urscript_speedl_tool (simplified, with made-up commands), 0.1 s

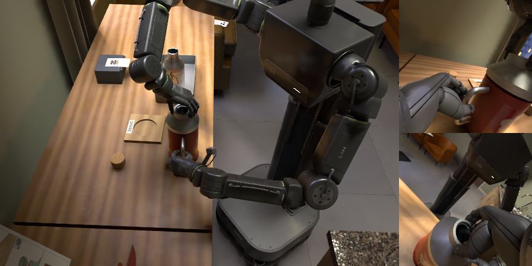R -43 742 766, 0 100 0, 100 0 8, 48, tips 14 11 105, 18 72 105, 4 72 105, -10 64 102, -23 66 92. L -41 852 680, 2 50 87, 100 0 -2, 12, tips 13 -27 104, 18 -52 105, 3 -51 105, -11 -52 102, -23 -54 91. Base. Camera 964, 1 74 67, 100 -2 0

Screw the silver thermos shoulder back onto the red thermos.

right: speedl(in_tool([0.007, -0.005, 0.002, 0.00, 0.01, 1.98]), a=5)
right: rq_move(151)
right: set_thumb([0.000, 0.000, 0.000])
right: set_index([-0.001, -0.010, -0.002])
right: set_middle([0.010, -0.003, -0.002])
right: set_ring([0.000, 0.000, 0.000])
right: set_little([0.000, 0.000, 0.000])
left: speedl(in_tool([0.000, 0.000, 0.000, 0.00, 0.00, 0.00]), a=5)
left: rq_move(217)
left: set_thumb([0.000, 0.000, 0.000])
left: set_index([0.000, 0.000, 0.000])
left: set_middle([0.000, 0.000, 0.000])
left: set_ring([0.000, 0.000, 0.000])
left: set_little([0.000, 0.000, 0.000])
set_base([0.000, 0.000, 0.00])
